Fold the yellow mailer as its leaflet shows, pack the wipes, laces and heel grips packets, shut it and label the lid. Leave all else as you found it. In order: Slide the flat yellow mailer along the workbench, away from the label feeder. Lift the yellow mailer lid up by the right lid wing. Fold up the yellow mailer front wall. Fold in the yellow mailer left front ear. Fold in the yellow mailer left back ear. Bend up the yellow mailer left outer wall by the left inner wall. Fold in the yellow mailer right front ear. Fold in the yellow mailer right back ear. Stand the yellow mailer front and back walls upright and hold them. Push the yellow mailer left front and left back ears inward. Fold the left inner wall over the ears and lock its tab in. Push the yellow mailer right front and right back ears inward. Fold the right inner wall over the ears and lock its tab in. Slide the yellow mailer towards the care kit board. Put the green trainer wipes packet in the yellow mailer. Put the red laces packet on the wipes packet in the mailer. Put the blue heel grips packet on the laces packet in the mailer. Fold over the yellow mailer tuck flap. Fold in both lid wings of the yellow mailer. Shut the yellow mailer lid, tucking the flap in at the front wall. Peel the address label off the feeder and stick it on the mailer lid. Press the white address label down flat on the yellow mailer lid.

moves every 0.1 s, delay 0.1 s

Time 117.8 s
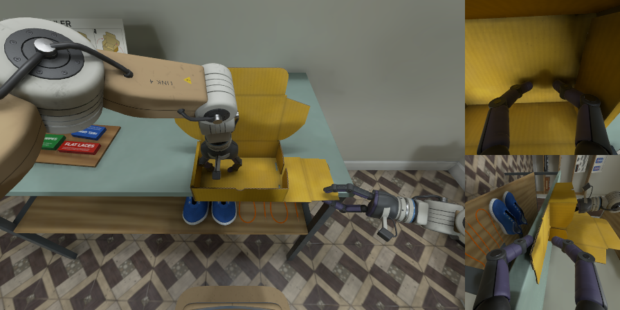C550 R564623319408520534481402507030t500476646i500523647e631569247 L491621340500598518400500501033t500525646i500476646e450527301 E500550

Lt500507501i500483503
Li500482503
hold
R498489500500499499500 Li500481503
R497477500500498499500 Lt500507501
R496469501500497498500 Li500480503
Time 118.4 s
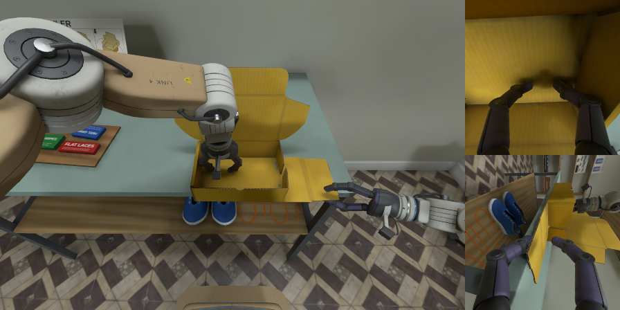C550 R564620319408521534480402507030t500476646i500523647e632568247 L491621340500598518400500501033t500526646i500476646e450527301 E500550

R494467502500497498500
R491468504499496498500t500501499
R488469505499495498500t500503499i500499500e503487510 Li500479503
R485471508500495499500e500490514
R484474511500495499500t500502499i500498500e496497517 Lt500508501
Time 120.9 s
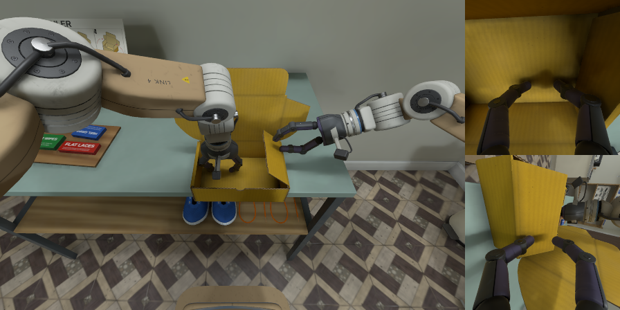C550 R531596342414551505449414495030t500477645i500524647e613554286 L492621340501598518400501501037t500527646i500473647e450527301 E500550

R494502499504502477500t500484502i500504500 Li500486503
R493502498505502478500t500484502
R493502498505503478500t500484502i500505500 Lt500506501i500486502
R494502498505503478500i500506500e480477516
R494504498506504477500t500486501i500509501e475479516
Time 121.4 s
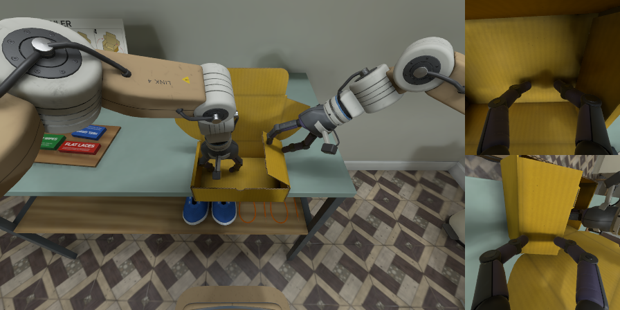C550 R529597342441580513419442492044t500467646i500527646e608544293 L492621340501598518400501501037t500527646i500473647e450527301 E500550

R493507498508505477500i500509501e472483515
R491509497510505478500t500486500i500511500e468482515 Lt500506501i500487503
R491512497511506479500i500509500e464480514
R493517496514505484500t500489500i500505500e470487509 Lt500505501i500488503
R494524494516503491500t500510500i500486498e484502505
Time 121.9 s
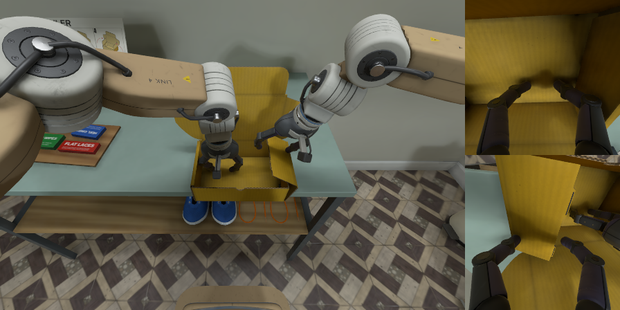C550 R526600342478592532402479494071t500453645i500540647e592531301 L492621340501598518400501501037t500527646i500473647e450527301 E500550

R495521494512501497500t500530497i500466492
R495513495t500549491i500452481
R492510496t500551490i500459481 Li500488503
Rt500545492i500475489 Lt500504501i500489503
Rt500539496i500485496
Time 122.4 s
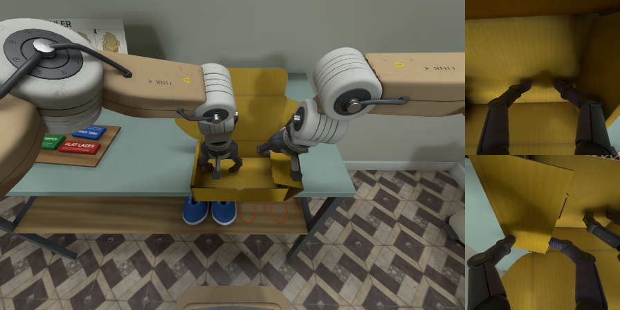C550 R527605341488588547401491493053t500446645i500516641e585530303 L491621340501598518400501501037t500527646i500473647e450528301 E500550

Rt500532498i500494500
R491510497500503504500t500528499i500500502e499505501
R491512497504506499500t500525499i500502501e481498504
R490514497506508495500i500500501e465496505 Lt500503501
R491514496507508494500t500525499i500498499e460498503 Li500490503
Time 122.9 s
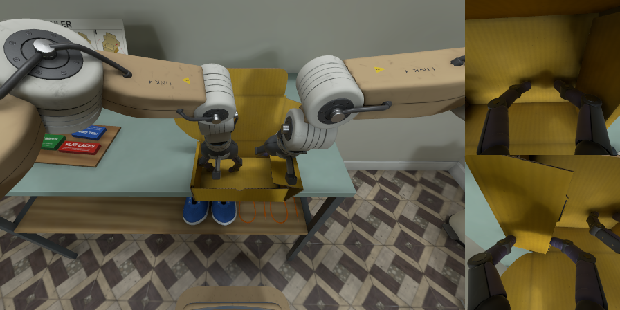C550 R527606342497585552400499497056t500448645i500520644e579528304 L491621340501598518400501501037t500527646i500473647e450528301 E500550

R492514494510507496500t500533497i500487495e462501500
R494515492512506498500t500536495i500483493e463504498
R495516492510504501500t500539494i500481492e470506498 Lt500503501
R494517492507502505500t500543490i500481490e482508499 Li500491502
R494519492505501507500t500543490e490511500
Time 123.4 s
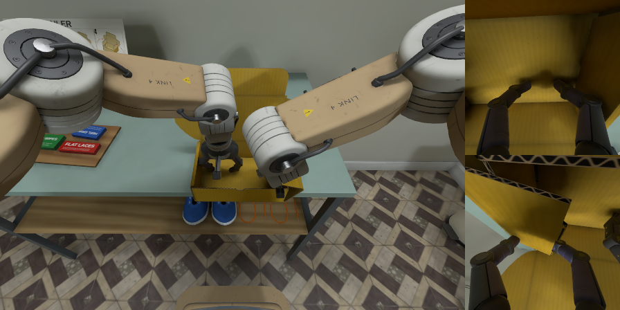C550 R528608342515571569401514507034t500454645i500505638e557525303 L492621340501598518400501501037t500527646i500473647e450528301 E500550

R494521492504501508500i500488494e491513501
R492522492503500509500t500542489e494512500 Lt500502501
R491522492501499510500e498511502 Li500492503
R498499500499500500500i500494496e502499500 L499500500500500500500
Ri500495497e505499501
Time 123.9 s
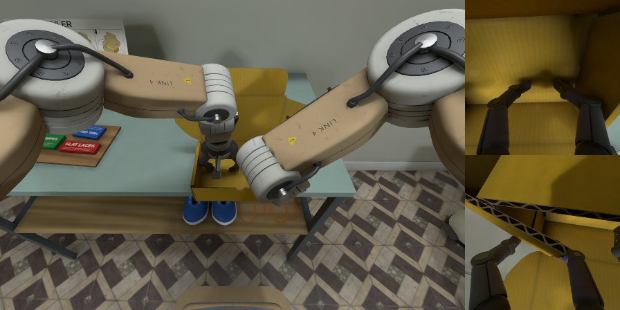C550 R531609342517564575402517508024t500457645i500497635e549526302 L491621340500598518400500501037t500527646i500473647e450528301 E500550

Rt500534490 Li500492502
Ri500491495 Lt500499499i500494501
L500501498t500498499i500495501
R498504498t500526492i500492495 L500502498i500496500
R498501498i500491494 L499506498
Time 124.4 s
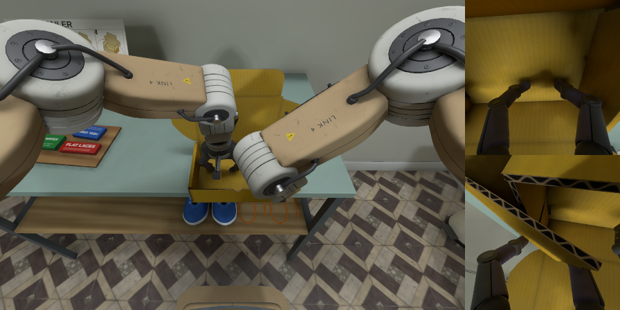C550 R531608342519564574402518509015t500469644i500500637e549525301 L492622340501598518400501501039t500527646i500472648e450528301 E500550

R498498498t500525493i500493496e502492499 L499507498i500496501
R498496498t500515497i500504502e500490498 L499507498i500497501
R496498498t500498502i500522508e500491498
Rt500491503i500528508e500494499 Li500498502
Rt500489504i500528507 Lt500500501i500499502
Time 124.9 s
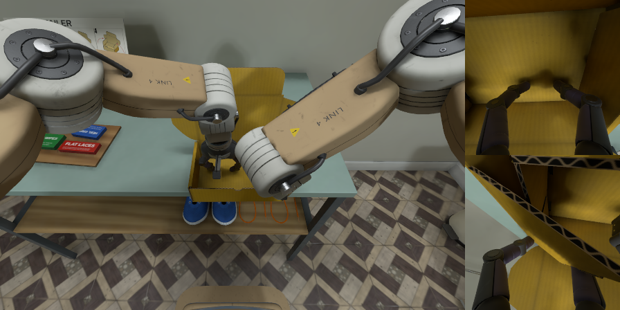C550 R531605342518564574402517509019t500477643i500512642e549520300 L492621340501598518400501501038t500526645i500471646e451528301 E500550

Rt500492503i500515503
Ri500505501 Li500500502
hold
Rt500498500i500501500
Re497496498 Li500501501
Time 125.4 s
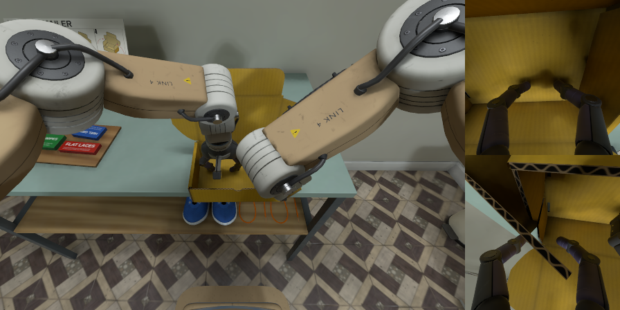C550 R530606342517565574402516509051t500465647i500532647e549520300 L492621340501598518400501501038t500527646i500472647e451528301 E500550

R499499500t500497499i500504499
Ri500503500 Li500501501
Ri500503500 Lt500499501
Rt500501499 Li500502501
Rt500499500i500503500
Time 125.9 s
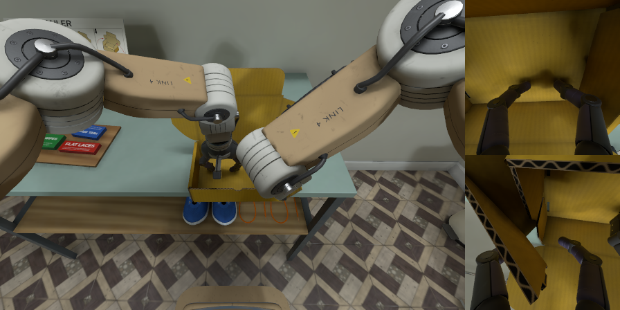C550 R530606342517565574402515509058t500460646i500535647e548518299 L492621340501598518400501501038t500527646i500472647e451528300 E500550

Li500503501
Rt500497500i500505500
R499500499
Rt500496499i500505500 Li500504500
R499499499i500504500
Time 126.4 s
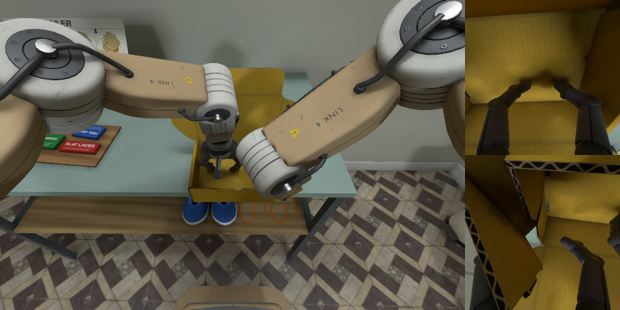C550 R530606342517565574402515508066t500457646i500540647e548519299 L492621340501598518400501501038t500527647i500473647e451528300 E500550

hold
Lt500498500i500504500
Rt500498501i500503500 Li500505500
hold
Rt500496501i500505500
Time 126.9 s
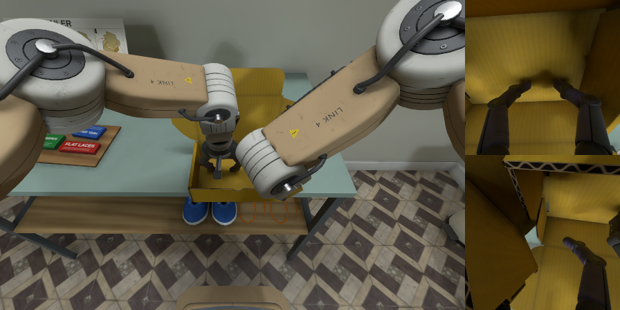C550 R530606342517565574402515508075t500453646i500544647e547519299 L492621340501598518400500501038t500527646i500473647e451528300 E500550

Rt500497500
Li500506500
hold
Rt500502500 Lt500497499
Li500507499
hold
R499499499t500502500
Rt500502500
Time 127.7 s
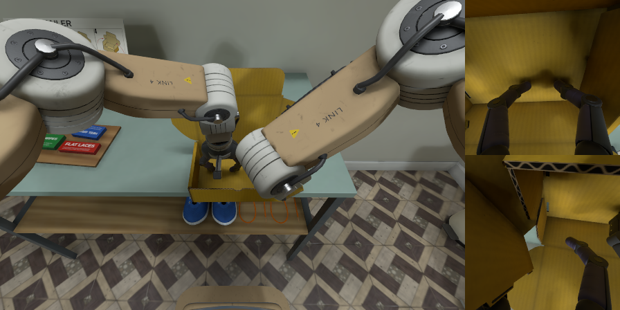C550 R530606342517565574402515508081t500450646i500548647e547519299 L492621340501598518400501501037t500527646i500473647e451528300 E500550

R501496498497498504500
R505490497489493511500t500502500 Li500507500
R508484496484489517500t500502500
R507481496482487521500t500501500e601480493 Lt500497500
R507481496482487522500t500501500i500497500
